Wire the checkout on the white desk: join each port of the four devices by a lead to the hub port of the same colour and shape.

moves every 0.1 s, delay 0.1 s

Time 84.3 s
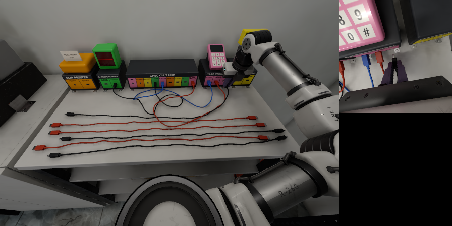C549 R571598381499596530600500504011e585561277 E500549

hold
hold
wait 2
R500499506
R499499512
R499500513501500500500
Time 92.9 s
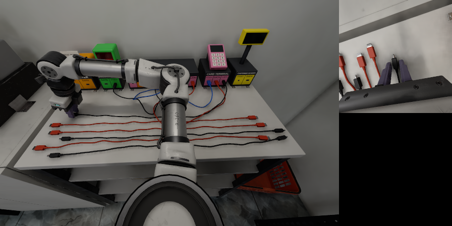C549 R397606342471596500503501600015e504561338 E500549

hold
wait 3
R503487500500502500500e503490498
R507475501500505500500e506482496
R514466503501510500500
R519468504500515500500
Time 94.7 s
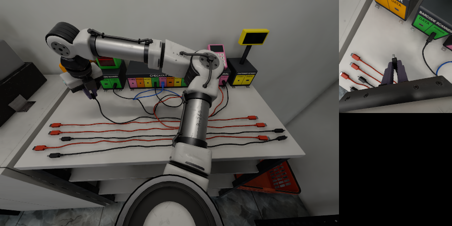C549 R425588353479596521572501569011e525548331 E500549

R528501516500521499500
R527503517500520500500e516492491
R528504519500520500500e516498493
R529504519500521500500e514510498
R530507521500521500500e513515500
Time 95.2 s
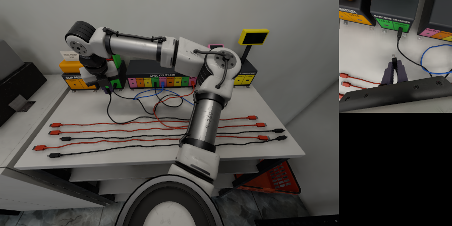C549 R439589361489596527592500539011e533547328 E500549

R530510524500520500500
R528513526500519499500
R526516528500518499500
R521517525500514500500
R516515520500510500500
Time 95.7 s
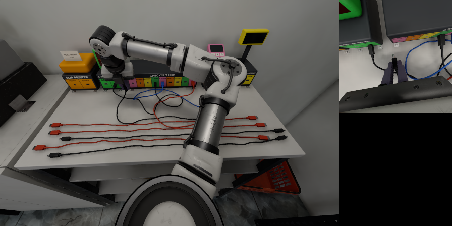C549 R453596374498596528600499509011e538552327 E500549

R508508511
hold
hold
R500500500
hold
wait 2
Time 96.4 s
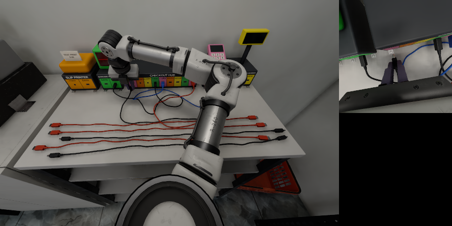C549 R455598377499596529600499504011e538553327 E500549

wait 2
R500499506
R500499512501501500500e497498501
R500500514e497498501
R499501511502500501500
R499501509502500501500
R500500510503500500500
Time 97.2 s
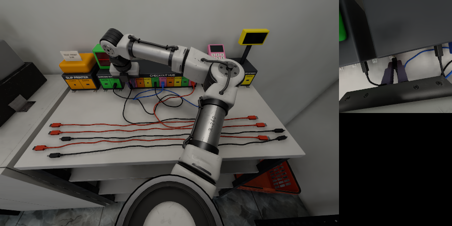C549 R455598382499595530600500504011e537553328 E500549

R500500511
R500500512503500500500
R500500510
hold
hold
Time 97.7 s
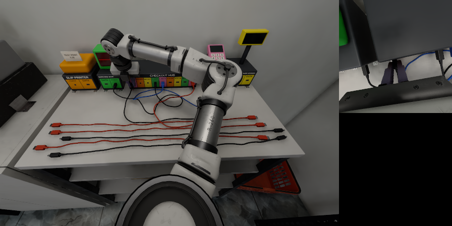C548 R454599384500595530600499504011e536554329 E500549

R500500507503500501500
R500500504502500501500
R500500501501500500500
R500499499500500500500
hold
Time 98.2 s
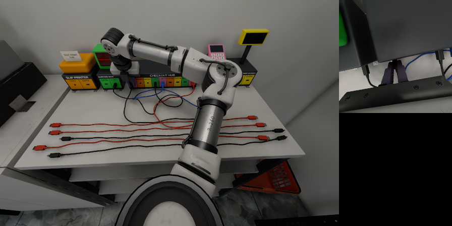C549 R454598383499596530600499504011e536553328 E500549

R500499499
hold
hold
R500499499499500500512
hold
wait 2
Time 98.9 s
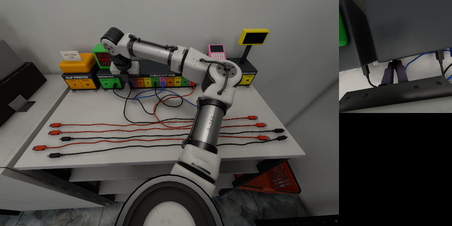C549 R455598383499596529600500504011e536554328 E500549

hold
hold
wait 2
R500490492500496500500
R499480483500492500500e507489493
R493473475501487500500e505486493
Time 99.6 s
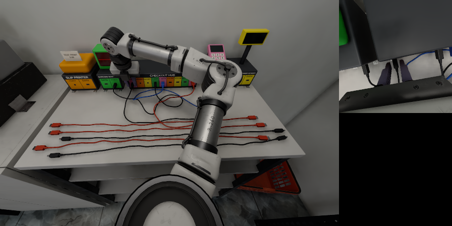C549 R454596381498596529600500507023e538552327 E500549

R485475472500483500500e501489496
R476484473500480500500e495496501
R470493476500479500500e489500505
R466498478500479500500
R465499478500479500503
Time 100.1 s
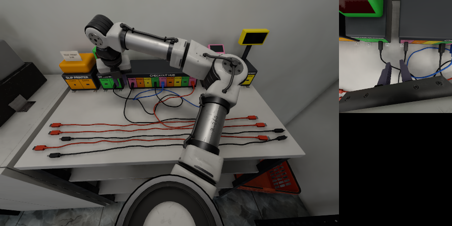C549 R446587369490596528594500534023e536549327 E500549

R465499478500479500500
R466499478500479500500
R466498478500479500500e479502508
R466499478500479500500e478501507
R466499478499479500500e476502507
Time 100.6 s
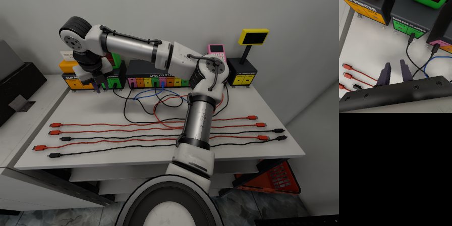C549 R429587358481596522576499566026e526551332 E500549

R466499478499479500500e475504507
R466498478500479500500
R466499477500479501500
R466500477500479501500
R466502477500479500500
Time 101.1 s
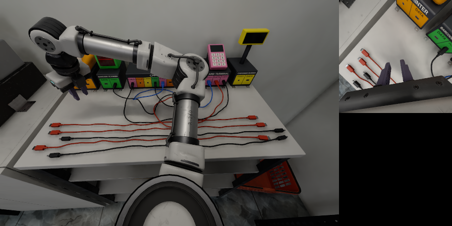C549 R410586346474596512544500590026e511554336 E500549

R466506477500480500500e470505504
R466511476500480500500e471507503
R467518475500480500500e471511503
R468523475500481500500e471516503
R474522480500485500500e478514502
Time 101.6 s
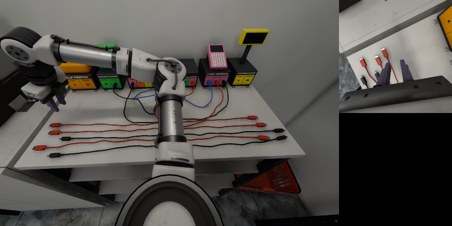C549 R394590335472596504513500599026e498557337 E500549

R482518485500489501500e485511501
R491509492500494501500
hold
hold
hold
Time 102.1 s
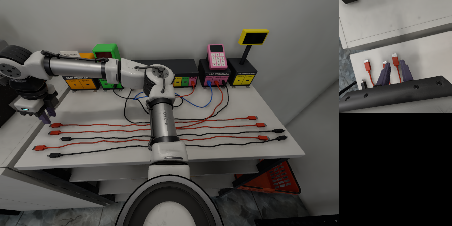C549 R386598329471596499496500600026e491561338 E500549

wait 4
R500511500
R499520500
R499524500
R500518500
R500511500
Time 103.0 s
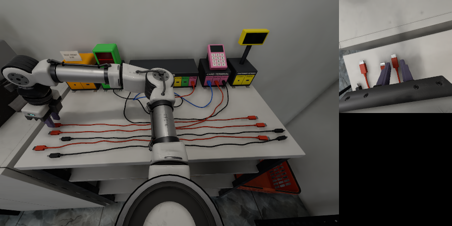C549 R386605329471596499496500600026e492566338 E500549

R500504500
hold
R500500500500499500474
hold
hold
hold
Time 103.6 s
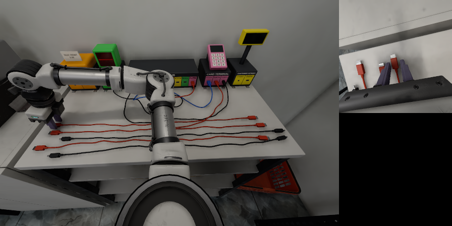C549 R386607329471596498495500600026e492567338 E500549

hold
hold
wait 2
R503488500500503500500e503491499
R506477501500506500500e504483498
R510469504500510500500e507479497
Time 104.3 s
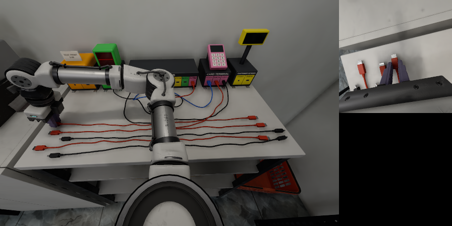C549 R387602329471596500499500600016e493563338 E500549

R513470507500514499500e509480497
R514478511500518500500e511483497
R513486513500519500500e511487498
R513493513500520500500e511490498
R513493513500520500500e510488497
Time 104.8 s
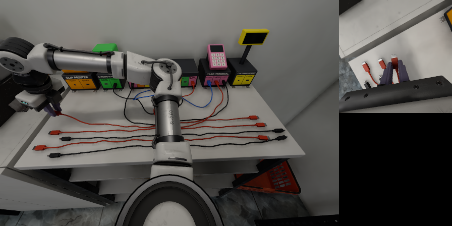C549 R394592334472596508528500596016e498556337 E500549

R513494513500520500500
R513494515500520500500
R513496516500520500500
R513497516500519500500
R514498517500519500500
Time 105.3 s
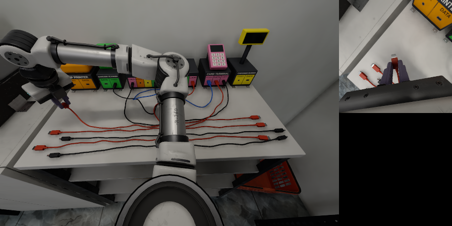C549 R400590341476596517559500581016e502551336 E500549

R515498519500520500500e508490497
R515499520500520499500
R515500521500520500500
R515502522500520500500
R516503523500520500500
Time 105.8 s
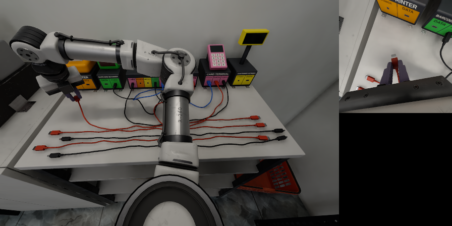C549 R408590351484596524583500556016e506548334 E500549

R516503524500520499500
R516504525501519500500e505495498
R516506527501519500500e504496498
R516509528500519500500e504499499
R515511529500518500500
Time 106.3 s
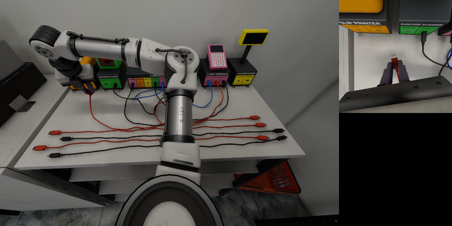C549 R416592364493596529597499525016e508547334 E500549

R514513529500516500500
R512513525500513500500
R509512519500510500500
R505507511
hold
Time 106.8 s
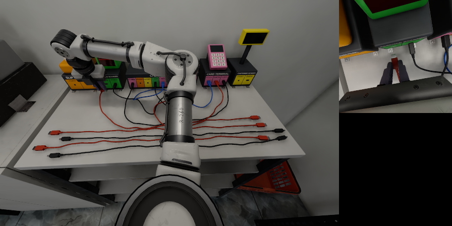C549 R421598375499596529600499504016e508550335 E500549

hold
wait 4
R500500506
R500500512501501500500
R499501514
R499500511502500500500e497499500
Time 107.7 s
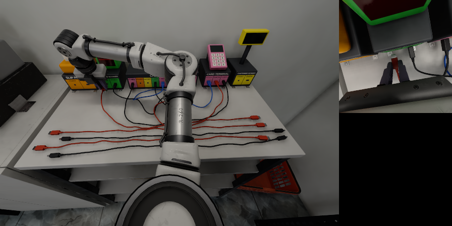C549 R421598378500595530600499504016e507551335 E500549

R499500510e498497499
R500500510502500500500
R499501511502500501500
R499501512503500501500
hold
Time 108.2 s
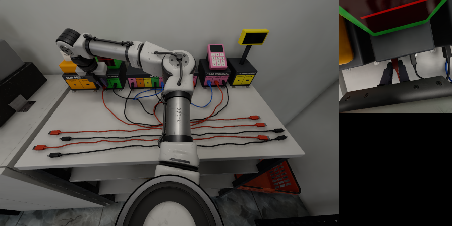C549 R421598382500595531600499504016e506551335 E500549

hold
R500501506502500501500
R500500504501500501500
R500500501500500500500
R500500499499500500500
